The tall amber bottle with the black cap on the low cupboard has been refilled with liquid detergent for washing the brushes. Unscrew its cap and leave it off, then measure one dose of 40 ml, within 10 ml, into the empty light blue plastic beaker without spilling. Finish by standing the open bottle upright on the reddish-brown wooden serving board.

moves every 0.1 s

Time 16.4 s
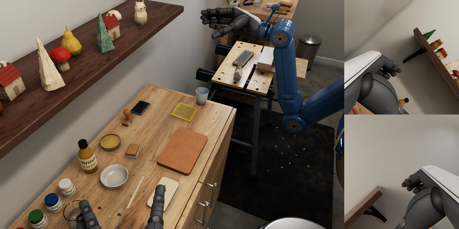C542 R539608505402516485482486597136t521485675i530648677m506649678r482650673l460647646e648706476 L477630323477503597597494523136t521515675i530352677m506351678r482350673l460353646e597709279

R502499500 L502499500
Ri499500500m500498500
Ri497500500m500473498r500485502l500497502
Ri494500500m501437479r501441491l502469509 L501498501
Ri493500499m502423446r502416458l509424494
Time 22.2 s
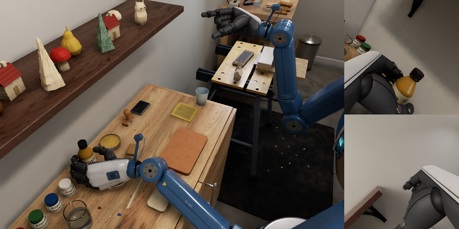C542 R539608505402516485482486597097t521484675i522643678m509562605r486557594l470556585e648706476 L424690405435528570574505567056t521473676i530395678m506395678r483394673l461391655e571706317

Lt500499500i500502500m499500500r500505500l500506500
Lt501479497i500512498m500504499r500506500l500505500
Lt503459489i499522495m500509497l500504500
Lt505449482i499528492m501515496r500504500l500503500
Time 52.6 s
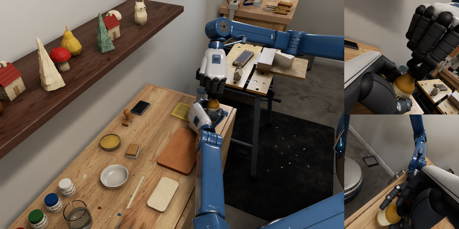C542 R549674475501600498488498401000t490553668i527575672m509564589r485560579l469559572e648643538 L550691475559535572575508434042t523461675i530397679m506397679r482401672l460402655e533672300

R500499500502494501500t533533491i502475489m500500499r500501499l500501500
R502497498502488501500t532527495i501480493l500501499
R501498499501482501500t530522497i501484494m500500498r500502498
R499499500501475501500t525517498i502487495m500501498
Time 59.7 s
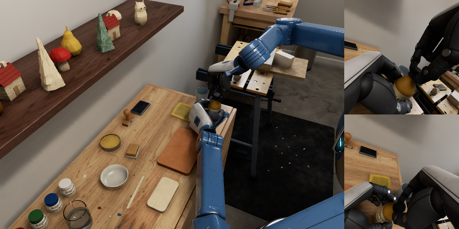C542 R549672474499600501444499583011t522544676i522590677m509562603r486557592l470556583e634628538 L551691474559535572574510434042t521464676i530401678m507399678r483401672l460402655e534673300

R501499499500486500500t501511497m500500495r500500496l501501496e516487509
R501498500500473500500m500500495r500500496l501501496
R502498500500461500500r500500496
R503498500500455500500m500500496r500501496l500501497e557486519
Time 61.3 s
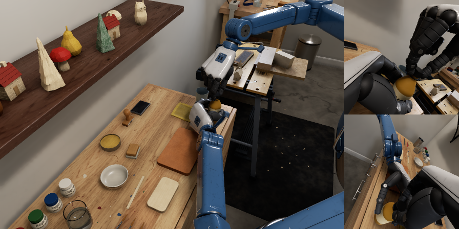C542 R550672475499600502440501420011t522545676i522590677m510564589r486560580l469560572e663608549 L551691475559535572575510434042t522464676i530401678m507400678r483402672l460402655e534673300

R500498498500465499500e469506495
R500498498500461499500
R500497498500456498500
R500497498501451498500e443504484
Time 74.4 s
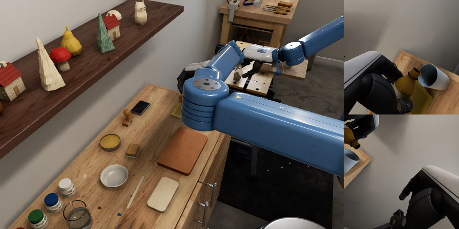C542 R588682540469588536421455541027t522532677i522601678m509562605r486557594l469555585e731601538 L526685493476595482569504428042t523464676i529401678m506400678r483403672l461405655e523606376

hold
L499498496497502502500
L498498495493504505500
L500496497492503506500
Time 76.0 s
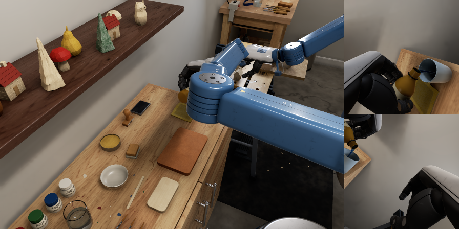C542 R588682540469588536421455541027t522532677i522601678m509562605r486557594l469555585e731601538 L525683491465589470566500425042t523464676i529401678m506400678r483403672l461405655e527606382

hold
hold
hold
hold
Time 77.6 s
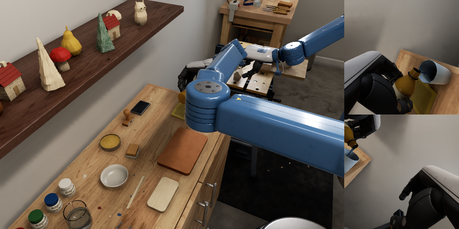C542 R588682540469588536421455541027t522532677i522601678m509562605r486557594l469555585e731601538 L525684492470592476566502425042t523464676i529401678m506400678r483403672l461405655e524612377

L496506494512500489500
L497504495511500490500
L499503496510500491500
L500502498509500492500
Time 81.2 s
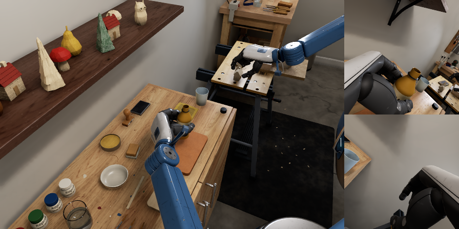C542 R588682540469588536421455541027t522532677i522601678m509562605r486557594l469555585e731601538 L515676434564541565567513427042t523464676i529401678m506400678r483403672l461405655e535658269

L500522486504502495500
L501519494502501497500
L501511498
L501504499
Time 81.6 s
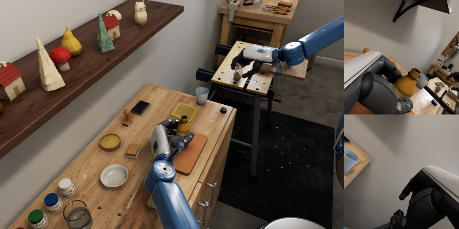C542 R587682540469588536421455541027t522532677i522601678m509562605r486557594l469555585e731601538 L515684431566535566567513427042t523464676i529401678m506400678r483403672l461405655e541667268

L501500499
hold
hold
L501500499
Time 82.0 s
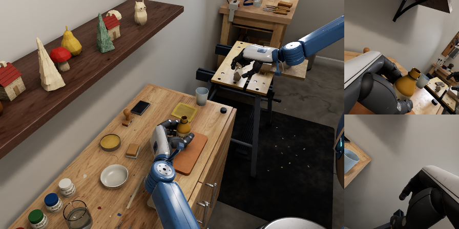C542 R588682540469588536421455541027t522532677i522601678m509562605r486557594l469555585e731601538 L515684431566535566567513427042t523464676i529401678m506400678r483403672l461405655e541667269

L501502499
L501504499
L500504499
L500504498
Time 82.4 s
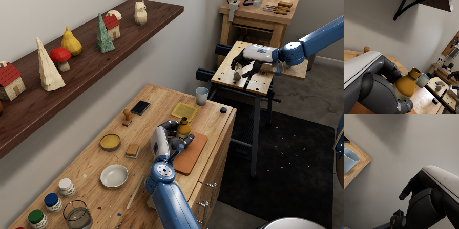C542 R588682540469588536421455541027t522532677i522601678m509562605r486557594l469555585e731601538 L515686431566535566567513426042t523464676i529401678m506400678r483403672l461405655e542668269

L500503498
L500504499
L500505499i500532490r500505499l500501500
L500499498
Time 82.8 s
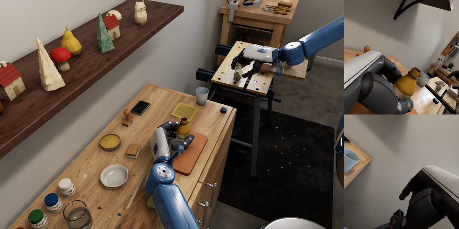C542 R588682540469588536421455541027t522532677i522601678m509562605r486557594l469555585e731601538 L515687431566535566567513427042t525464676i530401678m506401678r483403672l461405655e542669270

hold
hold
hold
hold
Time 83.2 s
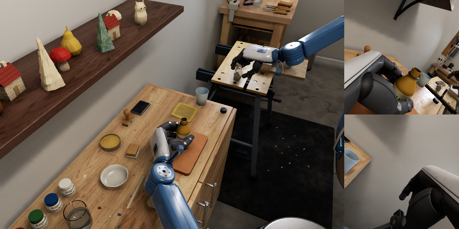C542 R588683540469588536421455541027t522532677i522601678m509562605r486557594l469555585e731601538 L515687431566535566567513427042t525464676i531401678m506401678r483403672l461406655e542669269

hold
L501499499t501456484i498526493m500514496r500504500
Lt500483496i499510498m500505499r500501500
Lt500501500i501500500m501500500r500499500
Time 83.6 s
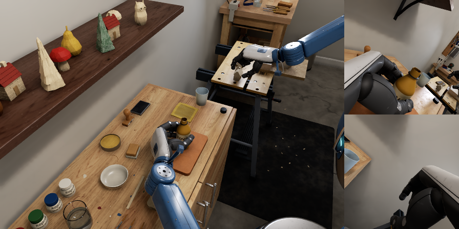C542 R588682540469588536421455541027t522532677i522601678m509562605r486557594l469555585e731601538 L515687431566535566567513427043t524465676i530400678m506400678r482403672l461406655e542669269

Li501500500m500499500l500499500
Li500499500r500499500l500498500
Lt500499500m500499500r500499500
Lt500501499i500498499m500498499r500497500l500497500
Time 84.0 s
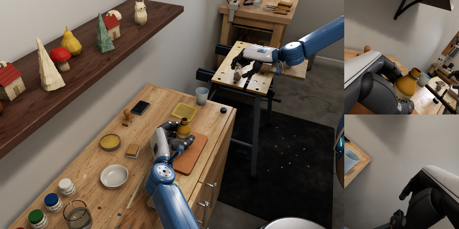C542 R588682540469588536421455541027t522532677i522601678m509562605r486557594l469555585e731601538 L515687431566535566567513427048t525468677i531398678m506398678r482402672l461404655e542669269

Lt499506499i500495499m500494499r500493500l500492500
Lt497510500i500490500m500491500r500490500l500486500
Lt497510500i499491500m500491500r500490500l500485500
Lt498505500i499496500m500496500r500494500
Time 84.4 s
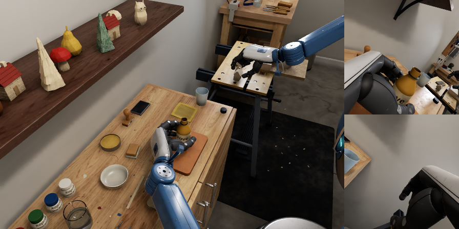C542 R588682540469588536421455541027t522532677i522601678m509562605r486557594l469555585e731601538 L515687431566535566567513427066t523477676i531389678m506389678r482391672l461390655e542669269

Lt499501500i499501500
L500499498t499501500i500500501r500498501l500497500
L497497495i500499500m499500500
L493495491r500498500
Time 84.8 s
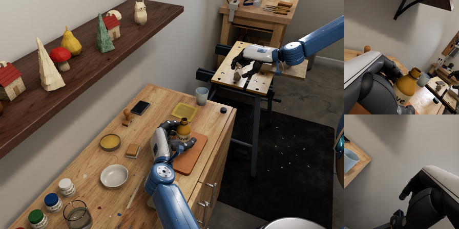C542 R588682540469588536421455541027t522532677i522601678m509562605r486557594l469555585e731601538 L515687430566535566567513427069t521479676i530389678m506388678r482388673l461385655e542669269

L486492484t500504500i500496499m500496500r500496500l500496500
L480489479t500501500i500499500m500499500r500499500l500499500
L477484477499501502500t500504500i500496500m500496500r500496500l500496500
L478479477497501504500t500501500i500499500m500499500r500499500l500499500
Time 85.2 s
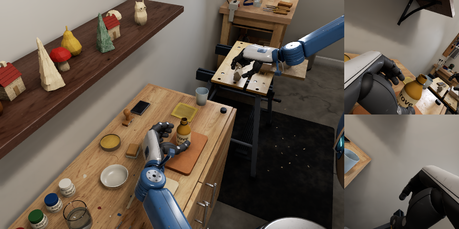C542 R588682540469588536421455541027t522532677i522601678m509562605r486557594l469555585e731601538 L507683423566536566566513426074t521481676i530386678m505386678r482385673l461382655e542666266

L479469478493500507500t500505500i500496500m500495500r500496500l500496500e483464487
L482460481490500510500t500507500i500493500m500493500r500493500l500495500e479452485
L485457484489500512500l501497500
L489463487490500511500r500496500l500497500
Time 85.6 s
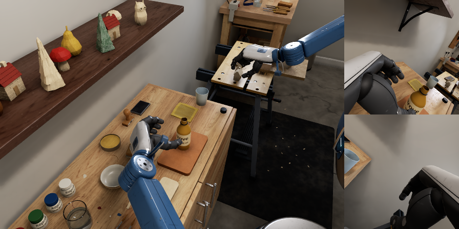C542 R588682540469588536421455541027t522532677i522601678m509562605r486557594l469555585e731601538 L498669414560552560565512425087t521488676i530379678m505379678r482378673l461376655e535648259

L492473490492500508500l500498500
L495483494495500505500
L498492497
L500497498500501501500
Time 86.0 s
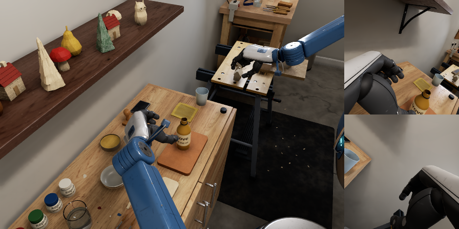C542 R588682540469588536421455541027t522532677i522601678m509562605r486557594l469555585e731601538 L496662411556562555564510424090t521489676i530378678m505378678r482377673l461374655e533640257

hold
L501499499
hold
hold
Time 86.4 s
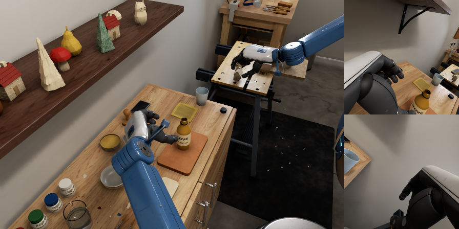C542 R588682540469588536421455541027t522532677i522601678m509562605r486557594l469555585e731601538 L496662411556562555564511424090t521489676i530378678m505378678r482377673l461374655e533640258

hold
hold
hold
hold
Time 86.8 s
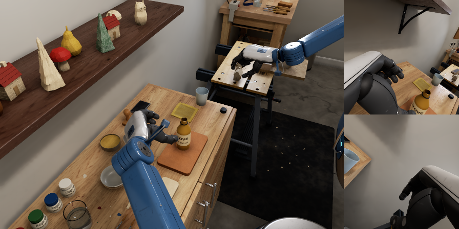C542 R588682540469588536421455541027t522532677i522601678m509562605r486557594l469555585e731601538 L495662411556562555564511424090t521489676i530378678m505378678r482377673l461374655e533640258

hold
hold
hold
hold
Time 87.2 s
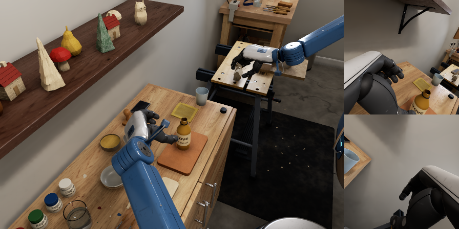C542 R588682540469588536421455541027t522532677i522601678m509562605r486557594l469555585e731601538 L496662411556562555564511424090t521489676i530378678m505378678r482377673l461374655e533640258

hold
hold
hold
hold
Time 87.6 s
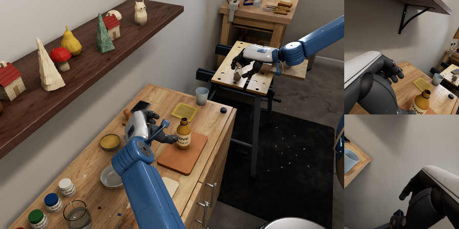C542 R588682540469588536421455541027t522532677i522601678m509562605r486557594l469555585e731601538 L496662411556562555564511424090t521489676i530378678m505378678r482377673l461374655e533640258

done
